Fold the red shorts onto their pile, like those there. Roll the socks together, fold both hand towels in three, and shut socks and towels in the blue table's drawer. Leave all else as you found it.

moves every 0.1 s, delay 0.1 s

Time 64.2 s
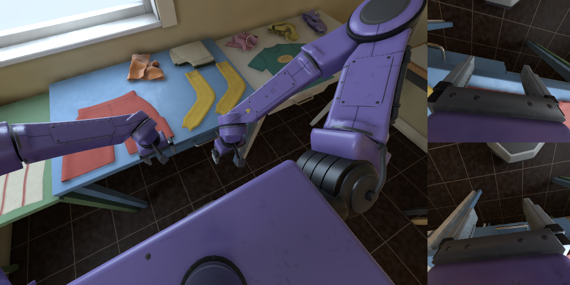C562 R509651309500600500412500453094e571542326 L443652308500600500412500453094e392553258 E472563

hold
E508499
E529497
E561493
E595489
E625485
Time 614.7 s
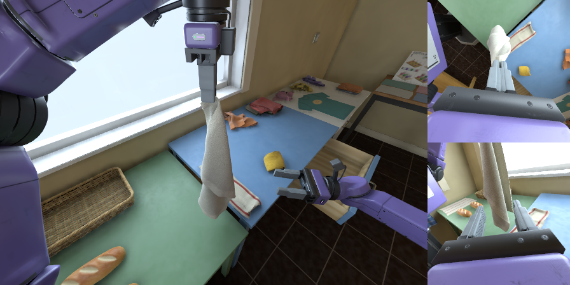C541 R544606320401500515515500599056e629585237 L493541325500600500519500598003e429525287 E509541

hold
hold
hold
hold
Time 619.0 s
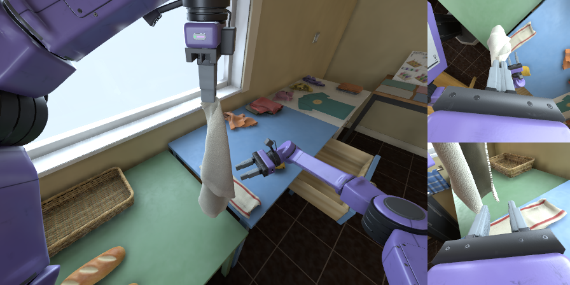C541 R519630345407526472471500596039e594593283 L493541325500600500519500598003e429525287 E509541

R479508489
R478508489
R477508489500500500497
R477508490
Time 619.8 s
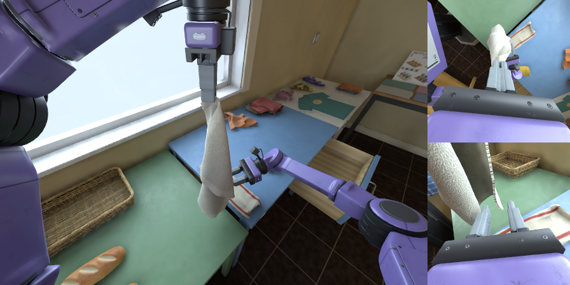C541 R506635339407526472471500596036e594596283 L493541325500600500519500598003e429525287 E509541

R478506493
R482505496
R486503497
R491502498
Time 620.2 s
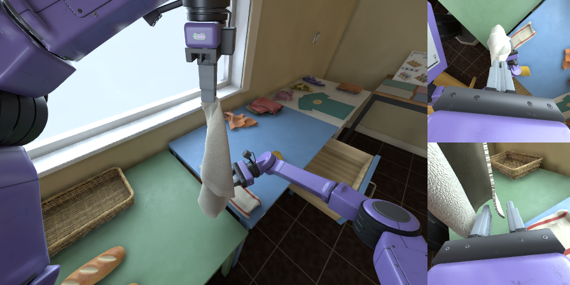C541 R498637337407526472471500596033e591598284 L493541325500600500519500598003e429525287 E509541

hold
hold
R500500499500500500487
hold
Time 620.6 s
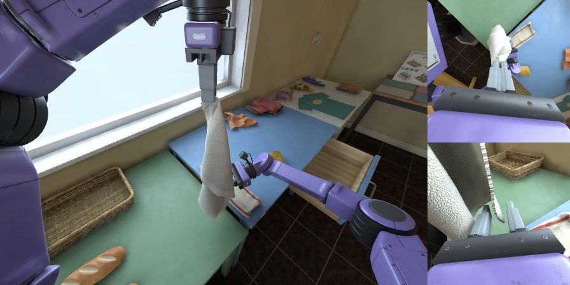C541 R496637336407526472471500596030e590598284 L493541325500600500519500598003e429525287 E509541

hold
hold
R500500500500500500489
hold
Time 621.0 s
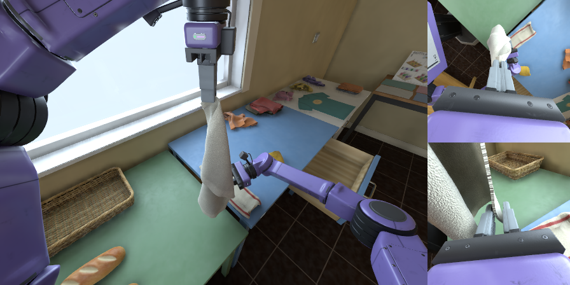C541 R496637336407526472471500596008e590598284 L493541325500600500519500598003e429525287 E509541

R500500500500500500495
hold
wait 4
R502495499500501499500 L499495500500502500500
R505490498500501498500 L497491499500504500500
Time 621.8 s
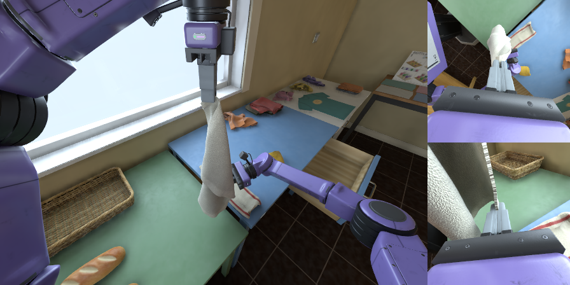C541 R496637336407526472471500596003e591598284 L493541325500600500520500598003e429525287 E509541

R507485498500501497500 L496488499500506500500
R508484497500501496500 L495488499500508500500
R509484497500501496500 L494489499500509500500
R509485496500501496500 L493490500500510500500
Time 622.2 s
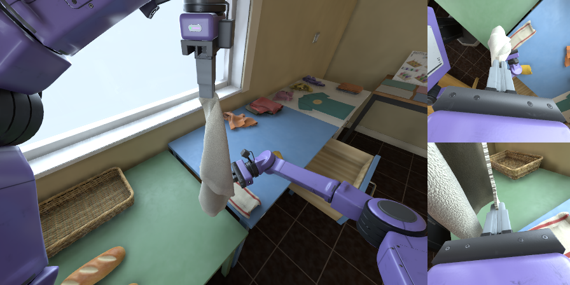C541 R498633336408529473473501596003e594594283 L492538325500600500526500597003e430522284 E509541

R510486497500501496500 L493491500500510500500
R510487496500501496500 L493492499500511500500
R511488496501501495500 L493494499500512500500
R512488495501501495500 L493496499500513500500
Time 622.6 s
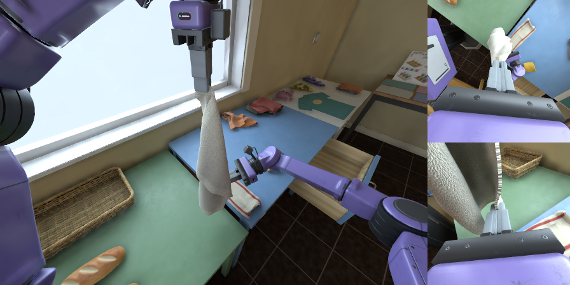C541 R502629335409533475474502596003e598590281 L490535325500600500537500593003e430521282 E509541

R512489496501502494500e512482494 L492497500500513500500
R512490496500502494500 L492498500500514500500
R513491495500502494500 L491500500500514500500
R513492495500502494500 L491502499500515500500
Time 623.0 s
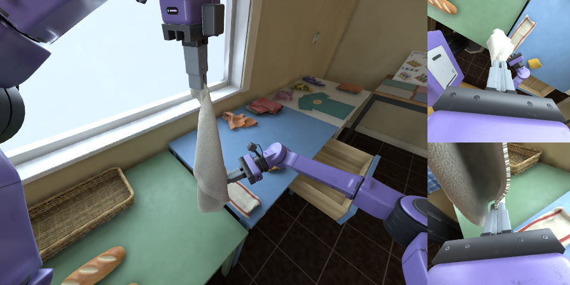C541 R505625333411539477476503597003e602585279 L487534325500600500550500587003e428520281 E509541

R514491495500502493500 L491503499500516500500
R514491494500501493500 L491504499500516500500
R515491494500502493500 L491504499500517500500
R514491494500502493500 L491505499500517500500
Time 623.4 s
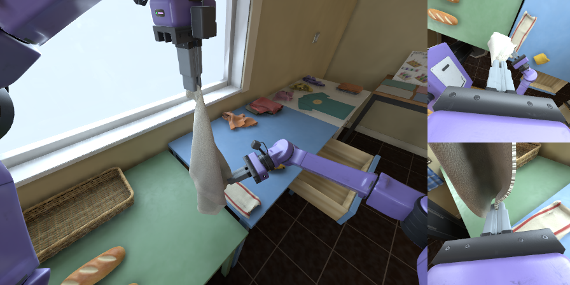C541 R510623332414545479478504597003e606580276 L484535325500600500564500577003e425521281 E509541

R515490494501502492500 L491505499500518500500
R515490494501502492500 L491505499500518500500
R515489494501502492500 L491505500500519500500
R515489494500502492500 L490504499500519500500
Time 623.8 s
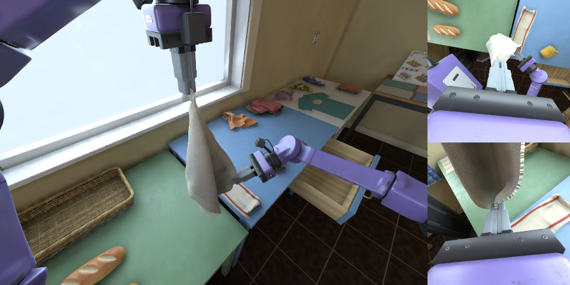C541 R515620330417553481481505598003e609575273 L482537324500600500578500563003e421521281 E509541

R516489494500502492500 L490504499500520500500
R516490493500502491500 L490504499500520500500
R516489493500502491500 L490504499500521500500
R516489493500502491500 L490505499500521500500
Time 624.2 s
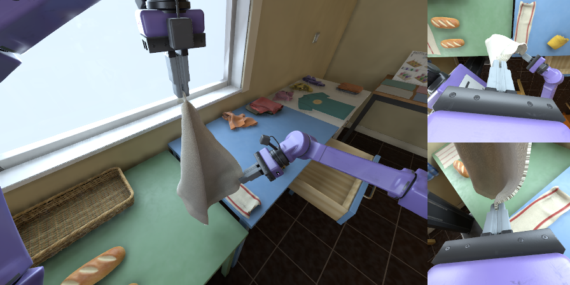C541 R519617328421559483483506598003e611572270 L479538324500600500588500547003e419522280 E509541

R516488493501503491500 L490505499500521500500
R516487493501503491500 L490506499500521500500
R516486493501503491500 L491506500500521500500
R516486493500502491500 L491506499500521500500
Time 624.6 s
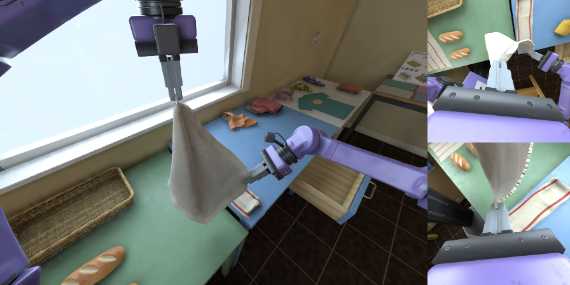C541 R524613326427567486487507599003e614567266 L476540324500600500597500526003e415522280 E509541

R516486493500502491500 L491506499500522500500
R516486493500502490500 L491507499500522500500
R516485493500503490500 L491507499500522500500
R515485493501503490500 L492507499500522500500
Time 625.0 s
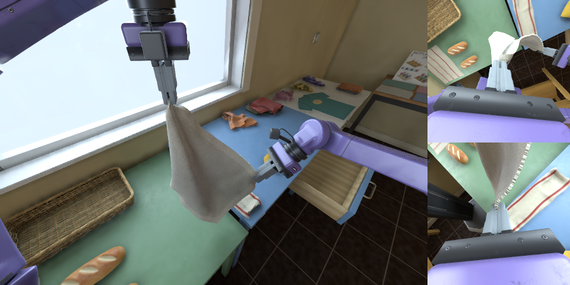C541 R530608323434575488490507599003e615561262 L473542324500600500600500499003e411524279 E509541

R515485492501503490500 L492507499500522500500
R515484493501503491500 L492508499500522500500
R515483493500503491500 L492508499500522500500
R514483493500503491500 L493508499500522500500
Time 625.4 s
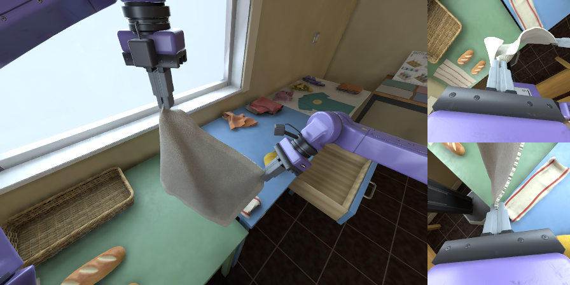C541 R535603321442581491494507600003e616557258 L470545324500600500597500475003e408525279 E509541

R513483493500502490500 L493508499500522500500
R513483493501502490500 L494509499500522500500
R513483493501502490500 L494509499500522500500
R512483493501503491500 L494510499500522500500
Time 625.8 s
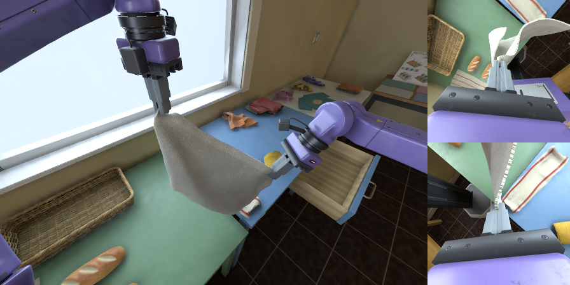C541 R539598319451587493497507600003e616553255 L468548323500600500588500453003e405526278 E509541

R512483493500503491500 L494509499500521500500
R512483493500503491500 L495509499500521500500
R511483493500502491500 L496509499500521500500
R511482493500502491500 L496510499500520500500
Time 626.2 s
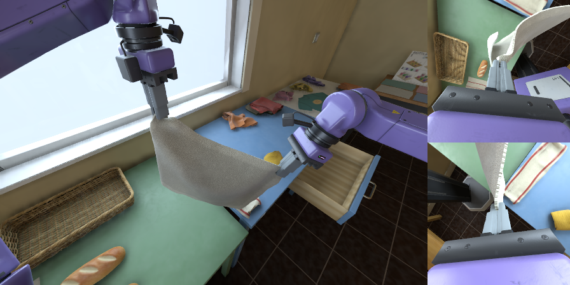C541 R543592317459591495501506600003e616549253 L466551323500600500575500434003e402528278 E509541

R510482494501503492500 L496510499500520500500
R509483494501503492500 L496510499500520500500
R509483494501503492500 L497509499500519500500
R508483494500502492500 L498509499500519500500
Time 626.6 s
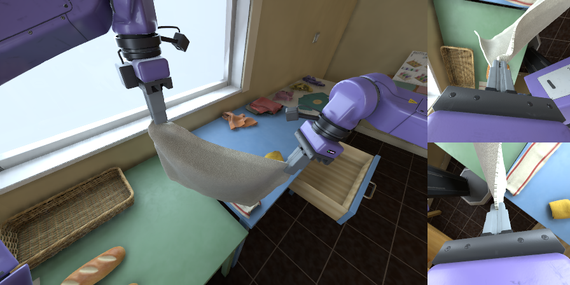C541 R546587315468595497504505600003e615545251 L465554323500600500558500419003e400529278 E509541

R508483494500502492500 L498509499500518500500
R508484494500502492500 L498509499500518500500
R507484494501502492500 L498509499500517500500
R507485495501503493500 L499509499500517500500
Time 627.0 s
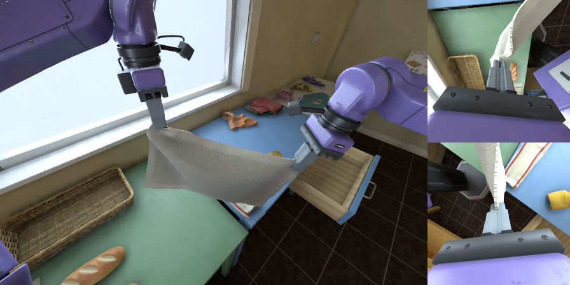C541 R549582313476597497507504600003e613542249 L464557322500600500541500409003e399531279 E509541

R506485495500503493500 L499509499500517500500
R506485495500502493500 L499509499500516500500
R505486495500502493500 L500508499500515500500
R505486496501502493500 L500508499500515500500
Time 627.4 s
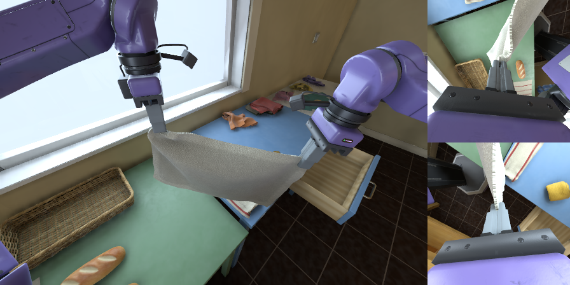C541 R551577311484599498510503599003e611538248 L464560322500600500524500403003e397532279 E509541

R504487496500502494500 L500508499500514500500
R504487496500502494500 L500508499500514500500
R504488496500502495500 L500507499500513500500
R503488496501502495500 L500506499500512500500
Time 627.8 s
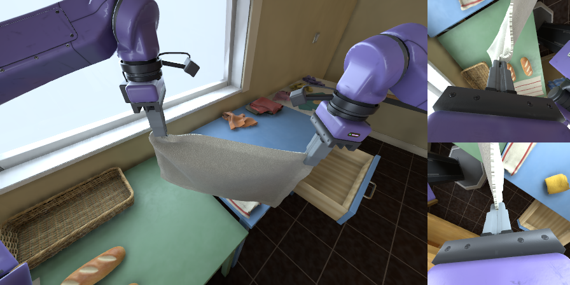C541 R552573310490599499512502599003e610536247 L464562322500600500510500401003e397533279 E509541

R503489497501501495500 L500506499500511500500
R503490497500501495500 L501506499500511500500
R503490497500501496500 L501506499500510500500
R502491497500501496500 L501505499500509500500
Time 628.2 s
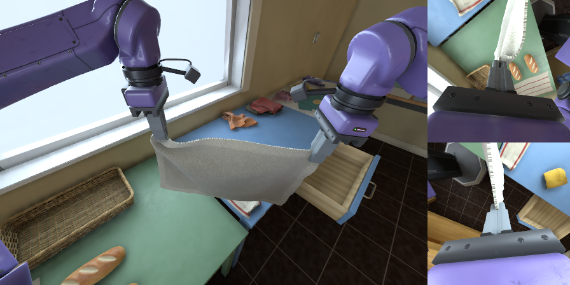C541 R553569309496600500513501599003e607532246 L464564322500600500496500400003e396534280 E509541

R502491497501501497500 L501505499500508500500
R502492498501501497500 L501504499500508500500
R501495498500501498500
hold
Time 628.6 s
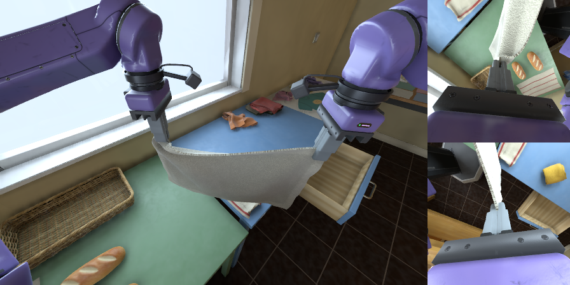C541 R554567308499600500514500599003e606531245 L464566322500600500487500401003e395534280 E509541

R500499500
hold
hold
hold
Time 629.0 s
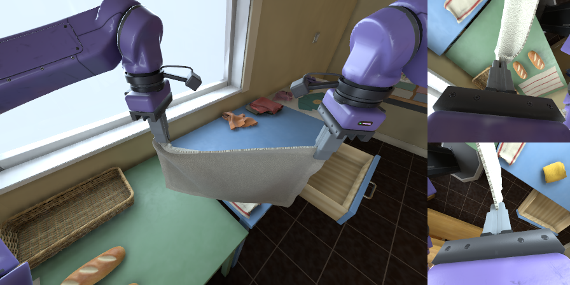C541 R554566308500600500515500599003e606530245 L465566321500600500486500401003e395534280 E509541

hold
hold
hold
hold
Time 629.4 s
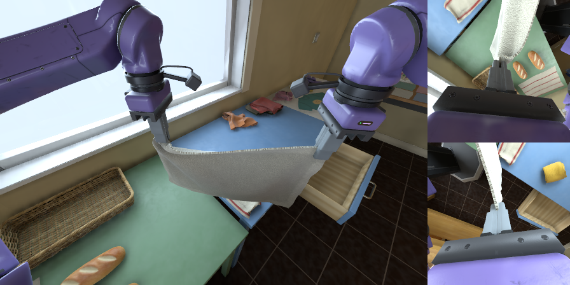C541 R554566308500600500515500599003e606530245 L464566322500600500486500401003e395534280 E509541

hold
hold
hold
hold
